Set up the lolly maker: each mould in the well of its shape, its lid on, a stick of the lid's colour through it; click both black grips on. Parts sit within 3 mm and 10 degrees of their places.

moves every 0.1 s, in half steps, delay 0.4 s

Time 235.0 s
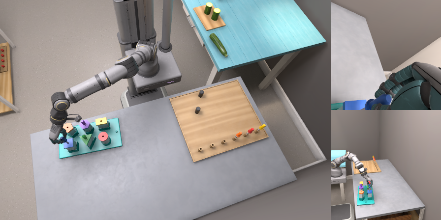C566 R389751321502600497447498415008t514529604i520549605m506550605e463705392

R500512500
R500506500
Rt501513495m499494498
hold
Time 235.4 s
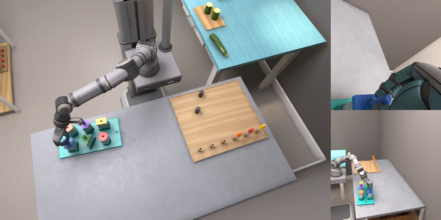C566 R390759320502600497448498415008t514529604i520549605m506550605e464707390

hold
R500498500t500506498i499497499m500497499
Rt500499500i500499500m501500500
R502496499i500501500m501501500
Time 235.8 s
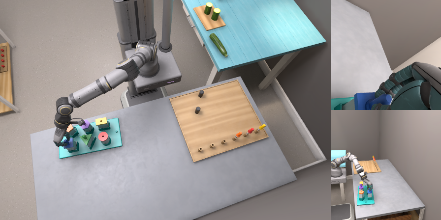C566 R389760320502600497448498415008t514529604i520549605m505550605e464707390

Rt500499500i500502500m500502500
R502498499t500499500i500503500m500502500
R500496500t500498500i500503500m500503500
R500484500t500491501i500509500m500509500
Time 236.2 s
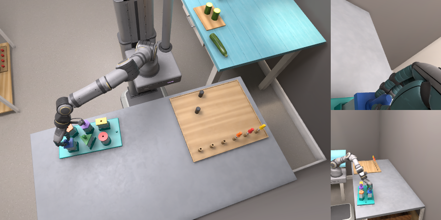C566 R389760321502600497447498415010t514527604i520549605m505550605e464707390

R503464500t500486501i500514500m500513500
R508440501i500513500m500512500
R523424500t499492500
R555428503500498500500
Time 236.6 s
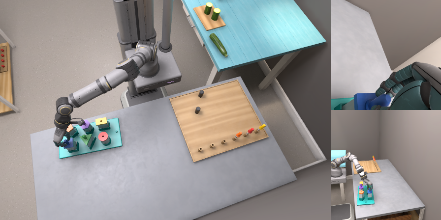C566 R390760320502600497448498415014t513526604i520552605m506553605e464707390

R589442505502496499500
R617462508502492499500e593446527
R630478509502488499500e600448535
R634492508501486502500
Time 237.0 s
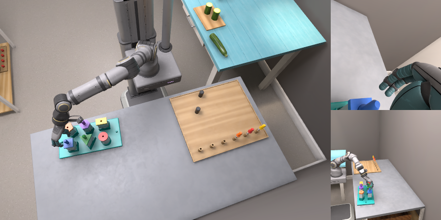C566 R391751321502600497447498415041t513513605i520566606m506566605e465704392

R634500508501486502500
R634506508503486500500
R634508508502486499500
R634510508502486499500e565476556
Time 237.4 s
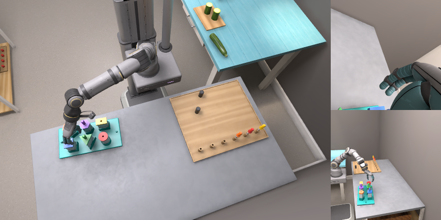C566 R409743322502600497451499413043t513511605i520567605m506567605e479695396

R634510508502486499500e564482554
R634510508503486500500e561488554
R634510508503486500500e556492553
R634512508502486499500e555496551
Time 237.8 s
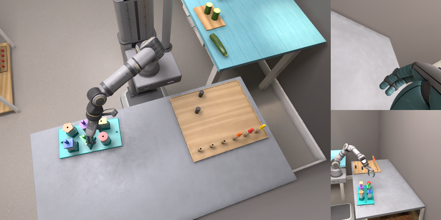C566 R436744324502600498460498409043t513511605i520567605m506567605e496686408

R634512508500486500500e552502548
R634510508500486500500e551506547
R634510508501486502500e551512544
R634510508503486500500e550516540
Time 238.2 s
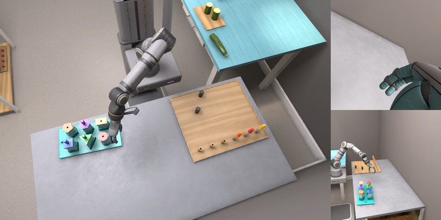C566 R459746325501600499467499406043t513511605i520567605m506567605e507684418

R634510508502486499500e548518536
R633510509502486499500e546522533
R632512508500486500500
R632512508500486500500
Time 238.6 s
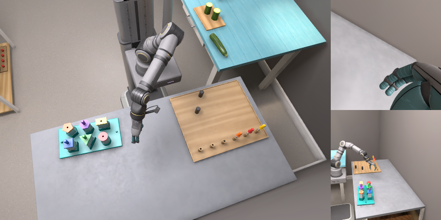C566 R480748327501600499474499403043t513511605i520567605m506567605e514685424

R633512506500486500500
R633510509500486500500
R633510509500486500500e538536516
R633510509500486500500e537538512
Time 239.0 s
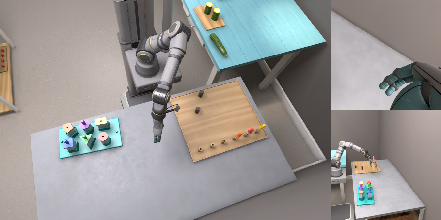C566 R504750329501600500483500402043t513511605i520567605m506567605e522689430

R633512506502486499500e535540506
R633512506502486499500e531540501
R632510508500486500500e529540495
R633510509500486500500e527542492
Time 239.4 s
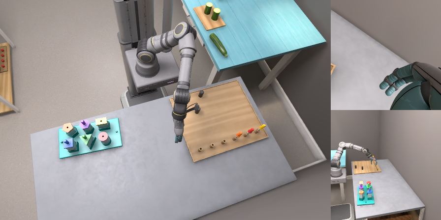C566 R530752330500600499492499400043t513511605i520567605m506567605e531696435

R632510508500486500500e525546483
R627510508
R619510507502492499500
R595508505
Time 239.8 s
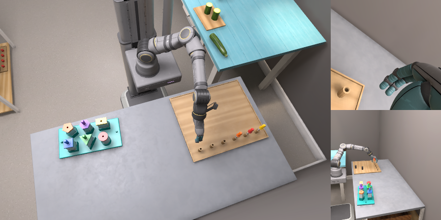C566 R554754332500600500500500400043t513511605i520567605m506567605e536704435

R565506503
R534502502
R513500500499500498500
hold
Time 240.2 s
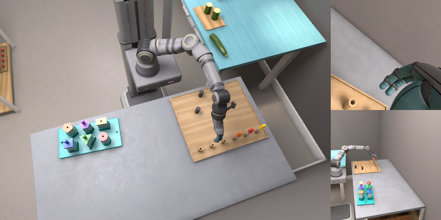C566 R574755334499600500506500400043t513511605i520567605m506567605e539710431

hold
R499498498
hold
B500504500
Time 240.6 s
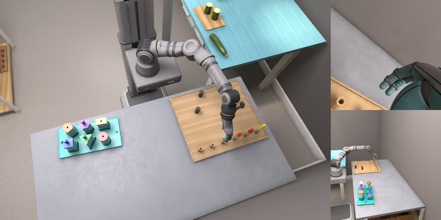C566 R583756334500600501507501400043t513511605i520567605m506567605e540714428

B502514500
B504529500
B505543500
B506552500
B507556500
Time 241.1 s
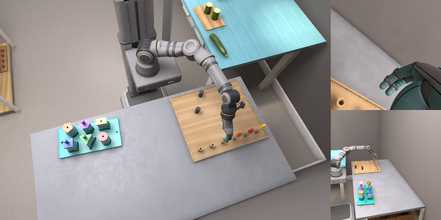C566 R584756334500600500507500400043t513511605i520567605m506567605e540714428

B507556500
B506550501
B505540501
B503526500
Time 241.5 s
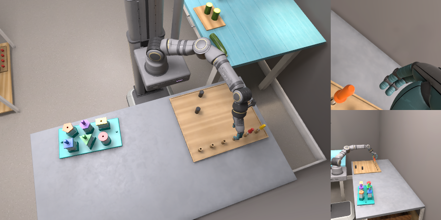C566 R600756338500600500507500400043t513511605i520567605m506567605e557714432

hold
R494498499
hold
hold
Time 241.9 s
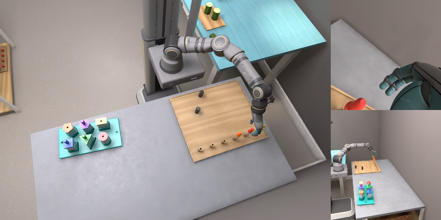C566 R622756343500600500507500400043t513511605i520567605m506567605e578714437

hold
hold
hold
R498516501t500504500i500497500m500497500
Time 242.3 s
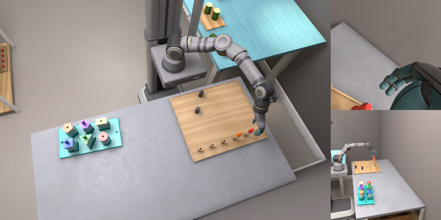C566 R623756343500600500507500400043t513511605i520567605m506567605e580714437

R498532501t500509500i500491500m500491500
R498546501t500513500i500488500m500488500
R497546500t500512500i500487500m500487500
R500540500t500512500i500489500m500489500
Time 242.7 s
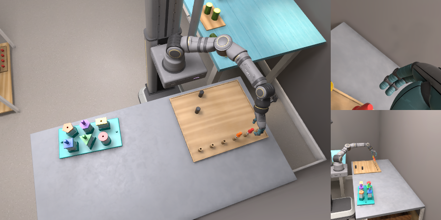C566 R624756343500600500507500400043t513511605i520567605m506567605e580714437

R499530498t500504499i499497499m500498499
R497516500i499497499m500498499
Rt500505498i499496499m500497499
Rt501511497i499493499m499494498
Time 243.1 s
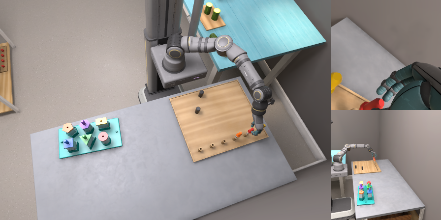C566 R624764344500600500507500400017t513524605i520554606m506554606e581716438

Rt502516495i499492498m499492497
R499500498t502516495
R499498498i499492497
R499484498
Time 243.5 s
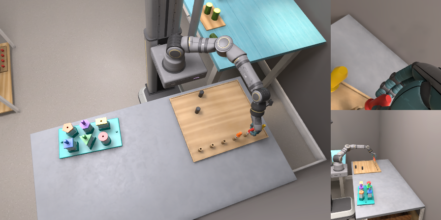C566 R624767344500600500507500400010t512527604i520550605m506550605e582717439

R497464500
R496430498m500493497
R492402499
R473386498500502500500e480460497
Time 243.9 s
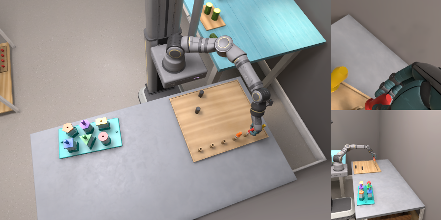C566 R624766344500600500507500400008t513529604i520549605m505549605e582717438

R450384498500504500500e478454504
R422396494500506500500e476450511
R401414493500510500500
R386434492500512500500
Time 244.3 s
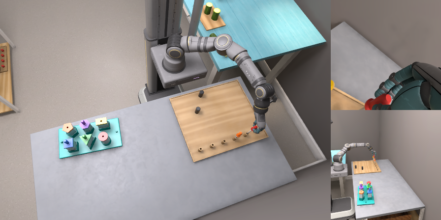C566 R623754344500600500507500400008t513529604i521549605m505549605e580713438

R376448492500512500500
R370460491500512500500
R367470491498514501500e475462519
R367478491498514501500e475468514
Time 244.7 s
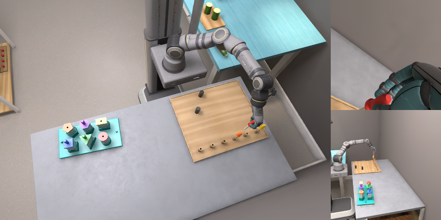C566 R610737343500600500503500400008t513529604i521549605m505549605e576705439

R367482491500514500500e474470509
R364488491500514500500e470470503
R364492491500514500500e469472499
R364496491500514500500e470474493
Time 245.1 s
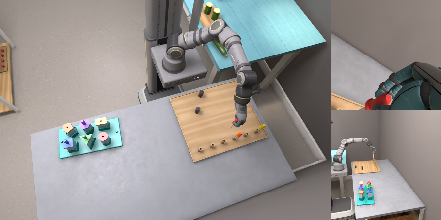C566 R587730341500600499495499400008t513529604i521549605m505549605e570696443

R364498491498512501500e469476489
R364500491498512501500
R364502491498514501500
R364504491500514500500
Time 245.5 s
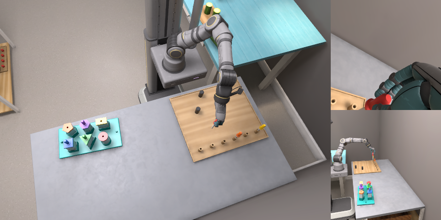C566 R561728339501600499486499401008t513529604i521549605m505549605e564689444

R364506491500514500500
R366508492500512500500
R366506492498514501500
R367508491498514501500e458492459
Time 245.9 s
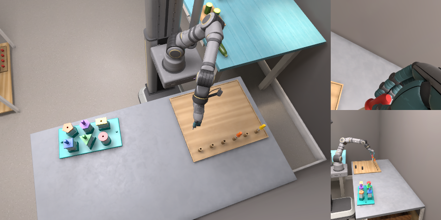C566 R537728338501600498478498403008t513529604i521549605m505549605e557685441

R366508489498514501500
R366508489500512500500
R364506491500512500500
R366506492498514501500t501514495m500492496
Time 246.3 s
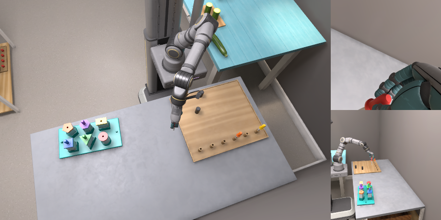C566 R516729336500600498471498404008t513529604i521549605m505549605e551683437

R366508492498514501500
R367508491498514501500e448522439
R364508491498514501500
R364508491498514501500
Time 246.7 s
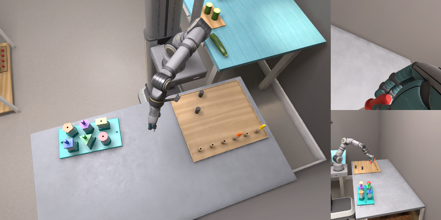C566 R493731334500600498464498407008t513529604i521549605m505549605e542682428

R366508492498512501500
R366510492498512501500
R366514492498512501500
R371522493
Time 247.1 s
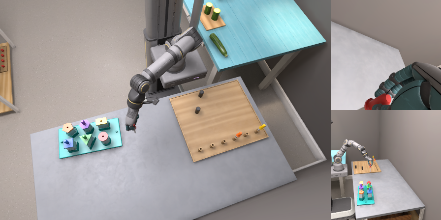C566 R469732333500600497456497410008t513529604i521549605m506549605e533685418

R382528494500506500500
R414534496
R448534497
R476524498498502501500
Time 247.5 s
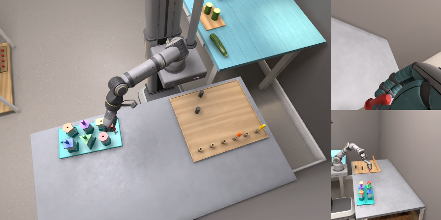C566 R446734331499600497450497414008t513529604i521549605m506549605e518692408

hold
hold
hold
hold
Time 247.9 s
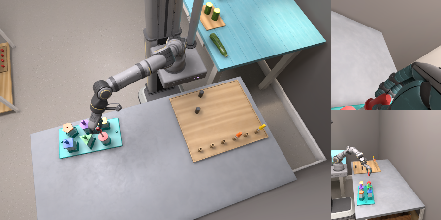C566 R431740330499600497448497415008t513529604i521549605m506549605e504700404

R503502500
R502504503e508500497
R504506505e509500496
R502508503
R501508502
